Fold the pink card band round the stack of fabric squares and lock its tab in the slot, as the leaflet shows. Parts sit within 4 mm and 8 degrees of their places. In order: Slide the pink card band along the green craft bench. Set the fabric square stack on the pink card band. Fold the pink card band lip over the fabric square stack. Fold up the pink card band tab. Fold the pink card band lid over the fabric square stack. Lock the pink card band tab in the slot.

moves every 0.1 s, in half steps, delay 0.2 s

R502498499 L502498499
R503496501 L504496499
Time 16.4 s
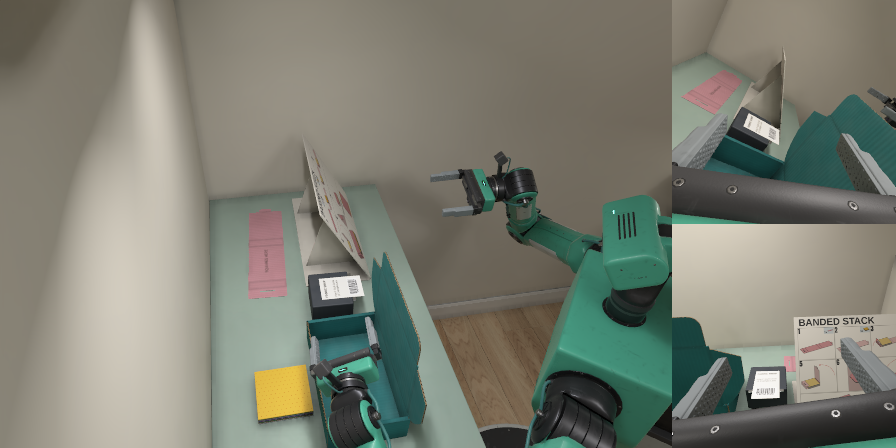C540 R565697510401508489488484598110e656764561 L505714417491507599591460511110e551747288

R503492501e500494500 L504492499e498494501
R504484500e502488499 L504484499e499486503
R504476499e501480497 L502476499e499478503
R504470499e501474497 L503470501e499472503
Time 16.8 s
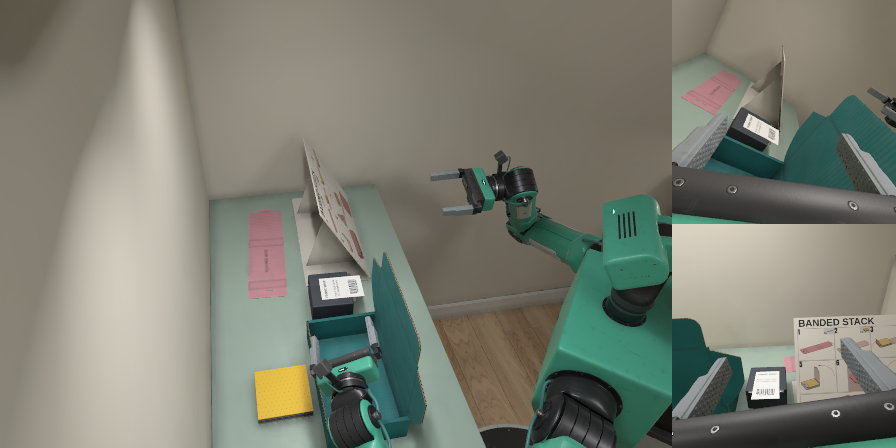C540 R565695510401508489488484598110e656762561 L506712417491507599591460511110e551746288

R502466499e500468500 L503464501e498466501
R503460501e498462501 L504458499e498462501
R503452501e496456501 L504452499e496456501
R503444501e493450503 L504446499e494452502
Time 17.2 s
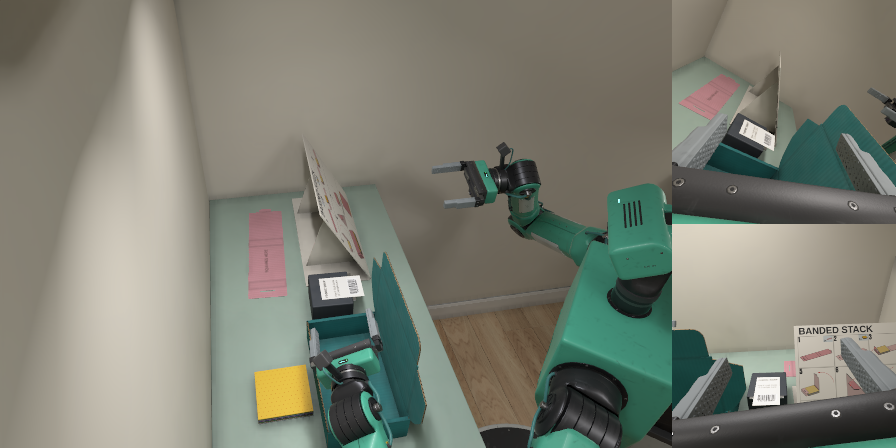C540 R565686510401508489488484598110e656755561 L505704417491507599591460511110e551738288

R502452499e496456500 L502450499e496456501
R504458499e499460498 L502456499e499458503
R504456499e500458500 L503456501e499458503
R504454500e500456500 L504454500e498458501
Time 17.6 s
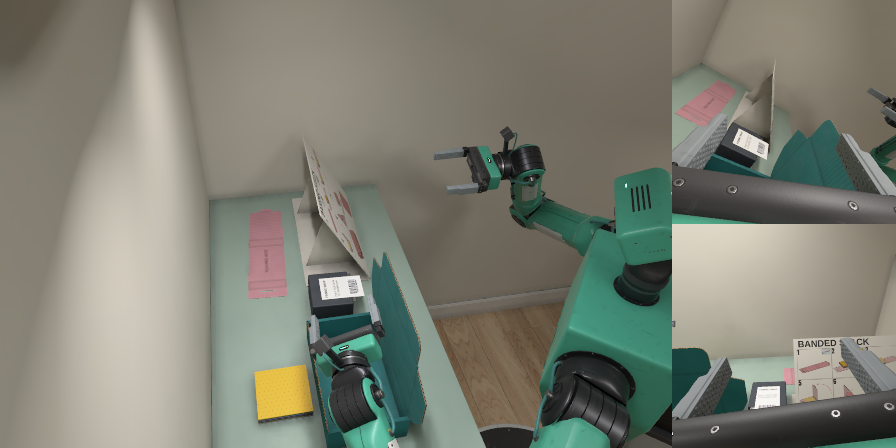C540 R565676510401508489488484598110e655745561 L505694417491507599591460511110e551728288

R503456501e500458500 L504456499e498460501
R502458499e499462498 L504460499e499462503
R502456499e499460498 L502458499e499460503
R504456499e500458500 L502454499e499456503
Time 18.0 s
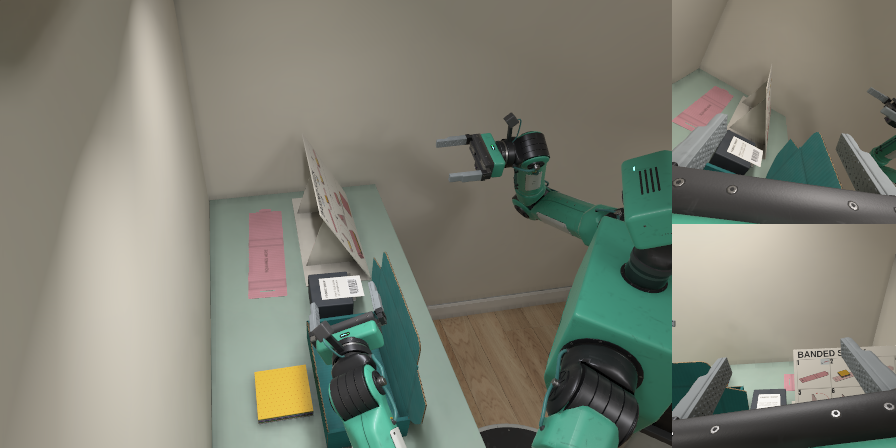C540 R565668510401508489488484598110e655736561 L506686417491507599591460511110e551719288

R504458500e502460499 L504456499e498458501
R504454500e498458501 L504454500e498458501
R503454501e497460499 L504456500e497460503
R502458499e501460497 L502458499e499460503
